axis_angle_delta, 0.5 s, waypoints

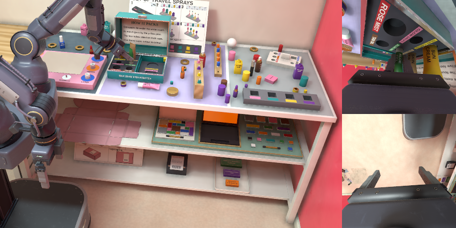R 310 -310 928, 0 0 -100, 0 100 0, 110. L 396 534 854, 62 34 -70, -49 87 -1, 20. Base. Camera 693 -1064 1749, -4 79 -61, 100 8 5

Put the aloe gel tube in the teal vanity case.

right position: 0.0 0.0 0.0
left position: 0.1 0.0 -1.2; gripper: 1.7
